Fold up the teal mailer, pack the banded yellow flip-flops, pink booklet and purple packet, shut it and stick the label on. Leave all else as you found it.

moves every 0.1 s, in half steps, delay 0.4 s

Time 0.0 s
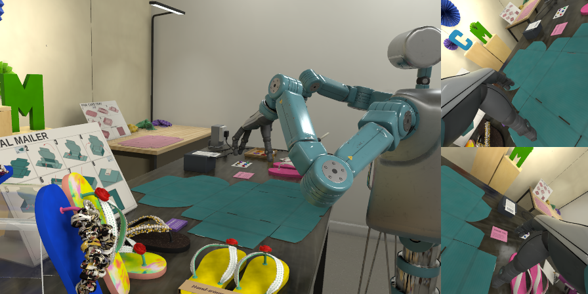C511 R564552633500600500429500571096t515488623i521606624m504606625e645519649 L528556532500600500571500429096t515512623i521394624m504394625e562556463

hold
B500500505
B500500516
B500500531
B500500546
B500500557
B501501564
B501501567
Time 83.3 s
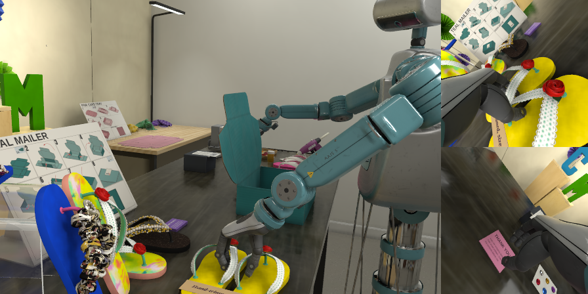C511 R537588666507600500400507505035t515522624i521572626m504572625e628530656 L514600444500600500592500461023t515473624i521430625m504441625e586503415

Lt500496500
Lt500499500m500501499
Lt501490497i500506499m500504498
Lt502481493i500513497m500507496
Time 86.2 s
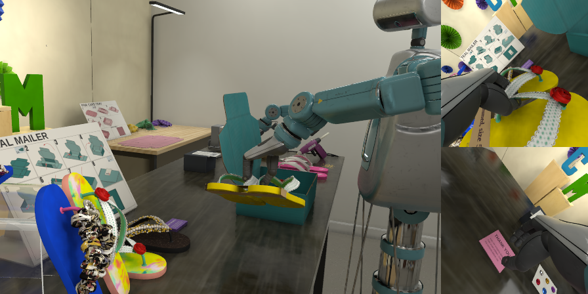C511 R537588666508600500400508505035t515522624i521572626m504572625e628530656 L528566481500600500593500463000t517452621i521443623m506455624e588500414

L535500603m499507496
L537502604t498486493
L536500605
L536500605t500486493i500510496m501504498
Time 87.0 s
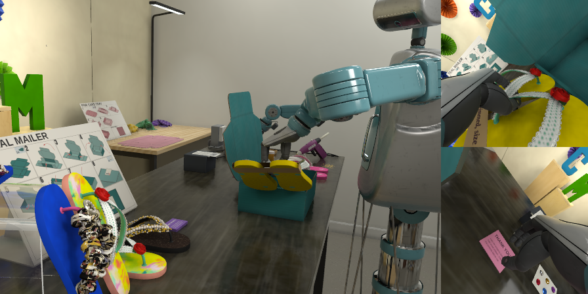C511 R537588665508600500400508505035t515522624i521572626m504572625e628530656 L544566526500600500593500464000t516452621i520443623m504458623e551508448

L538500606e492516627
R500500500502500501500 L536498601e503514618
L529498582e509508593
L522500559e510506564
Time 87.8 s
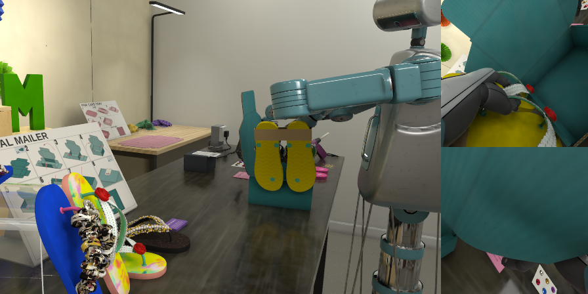C511 R537588666507600499400507505035t515522624i521572626m504572625e628530656 L558566566500600498594500465000t515451620i521443623m504459622e545513496

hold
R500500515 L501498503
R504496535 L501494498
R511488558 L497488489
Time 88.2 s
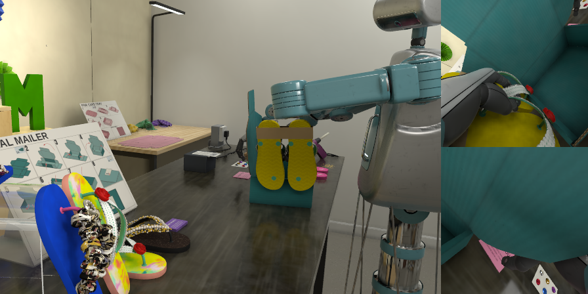C511 R537587666507600498400507504035t515522624i521572626m504572625e628530656 L559566568500600497594499466000t515451620i521442623m504459622e545514498

R523484568506504502500t500498500i500502500m500503500 L496484480
R549482544504506508500t500492500i500508500m500508500 L495480475
R579486510505508510500t500487500i500513500m500513500e607492546 L496474474502502501500
R592492474504512508500t500483500i500517500m500516500e621486544 L496464474502502501500
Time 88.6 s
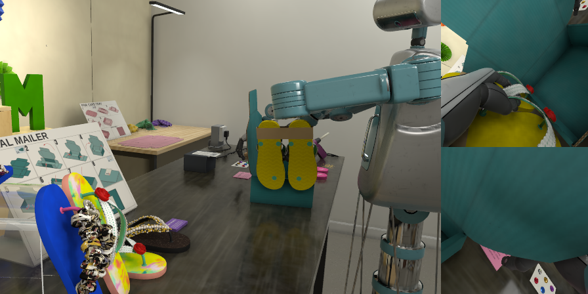C511 R538587671507600498400507504035t515522624i521572626m504572625e628529657 L559565568500600499594499465000t516451620i521442623m504459622e545513496

R588500446502514507500t500482500i500517500m500517500 L491456474502502501500
R574510422499514504500t500482499i500517499m500518500 L489454476503502499500
R560516414497516501500t500484498i500512499m500516500 L488456479e496468474
R541526416498512499500i500508499 L492466485502500501500m501503498
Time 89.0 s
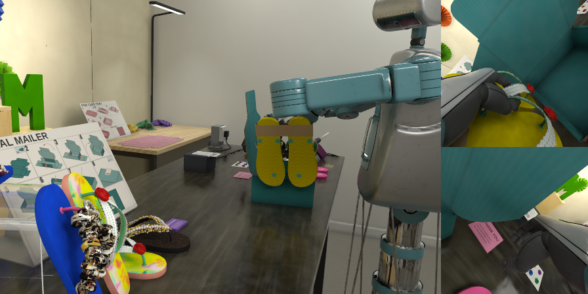C511 R552583677502600502401501511060t515510625i521585626m504585625e646527664 L558559563500600501593500464000t516451620i521443623m504459622e543511490

R522534427498508499500i500505499m500505500 L495478490
R509534444t500498500 Lt500489495
R502526461
R500514479
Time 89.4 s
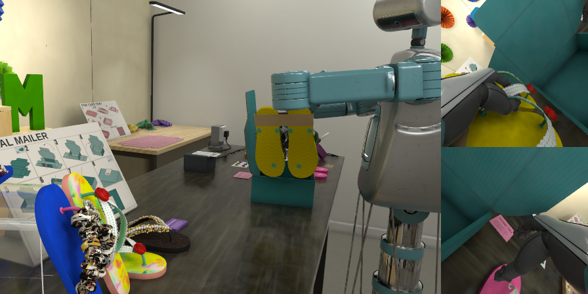C511 R565587660500600502402499521096t515490623i521603625m504605625e660526666 L556550558500600503593501463000t516451620i521442623m504459622e542505484

hold
R500500500 L500498500
hold
hold
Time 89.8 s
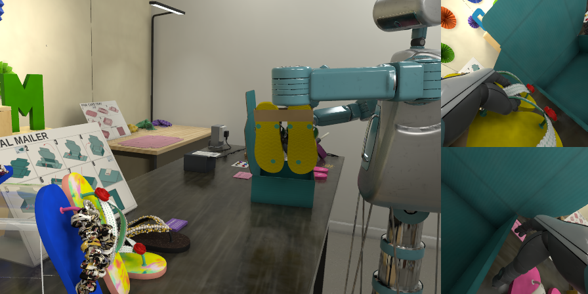C511 R566592651500600502403500522096t515488623i521606624m504606625e659530664 L556549558500600503593501463000t516451621i521443623m504459622e542505483

R504500495
R510500486500504500500
R517500474502506501500
R519500460500508500500
R510500447500508500500
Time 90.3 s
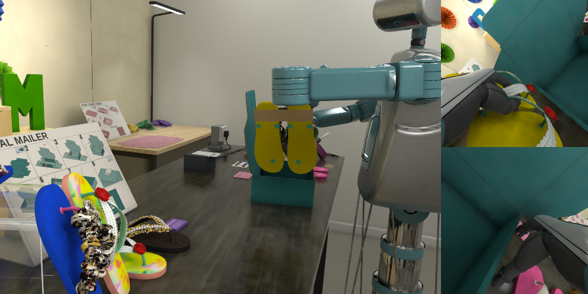C511 R567592650500600501403500522096t515488623i521606624m504606625e660530664 L556549558500600503593501463000t516451621i521443623m504459622e542504483

R502500438501508498500
R497500434501508498500
R493500433500508500500
R493500433500508500500
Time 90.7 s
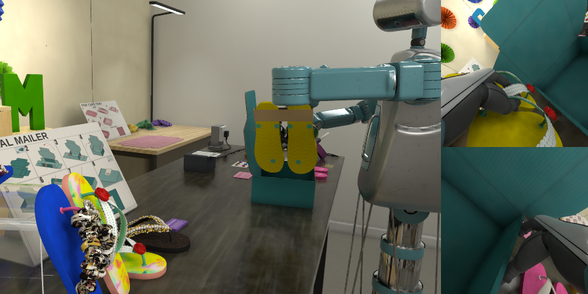C511 R570592643500600502404499528096t515488623i521606624m504606625e660533663 L556549558500600503593501463000t516451621i521443623m504459622e542504483

R494500431500508500500e465534472
R494502431500508500500
R491500434500506500500
R492500437500506500500 Lt501489495
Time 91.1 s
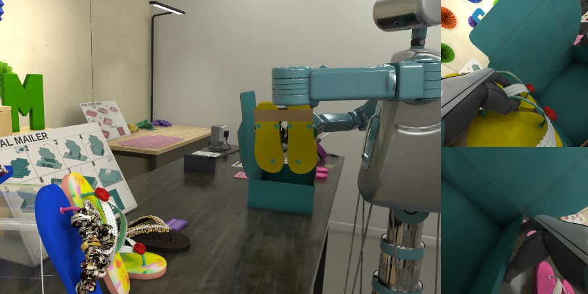C511 R569592628500600502406500533096t515488623i521606624m504606625e655541658 L556549558500600503593501463000t516451621i521443623m504459622e542504483

R493500441500506500500
R497500455501506498500
R498498474 Lm501503498
R504492501 L499500502503500497500
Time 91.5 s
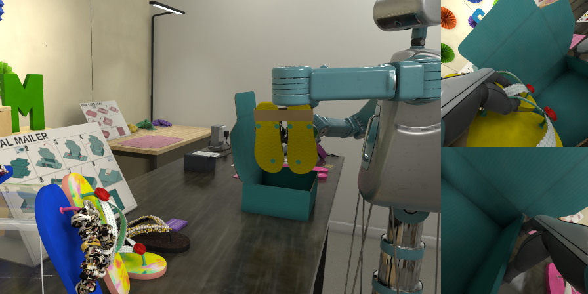C511 R567592614500600502408499538096t515488623i521606624m504606625e647548651 L556549558500600503593501463000t516451621i521443623m504459622e542504483

R508482528 L499502502509500497500
R514470557500494500500 L497506503516500495500
R515464580499488497500t500502501i500497501m500497500e544438562 L497510503524500491500
R514464596499480496500t500508501i500492501m500492500 L494512505528500490500
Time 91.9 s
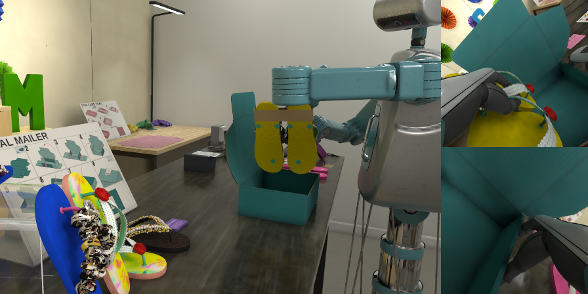C511 R567591609501600502409500541096t515488623i521606624m504606625e643551647 L556549558501600504593500463000t516451621i521443623m504459622e542505483

R508466603499474496500t500511501i500489501m500488500 L494512505528500490500
R492474600497474495500t500512501i500488500m500488500 L496512505528500490500
R473484594497476495500t500512500i500489500m500488500 L496512505528500490500
R449496589499480497500t500512500i500489500m500488500 L494512505528500490500
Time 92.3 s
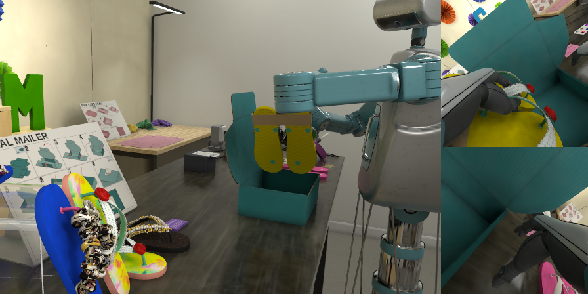C511 R570585624502600502406502533096t515491624i521602625m504603625e652540658 L555551559507598520593501463000t516451621i521443623m504459622e543509474

R434506584501484498500t500511500i500489500m500488500 L494512505526500489500
R427510582501486498500t500512500i500489500m500488500 L495510503519500491500
R425512579501488498500t500511500i500489500m500489500 L497508501514500494500
R419520565501490498500t500509500i500495500m500495500
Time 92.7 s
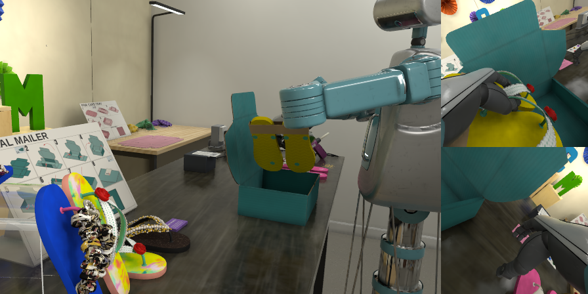C511 R565581645505600501401505516066t515506624i521587626m504587625e655529664 L554553561514591539593502463000t516451621i521443623m504460622e547516464

R416528547t500502500i500496500m500496500 L500500500
R427528528t500503500
R443524514t500503499i500495499m500497499
R469514505t500501500i500499500m500499500
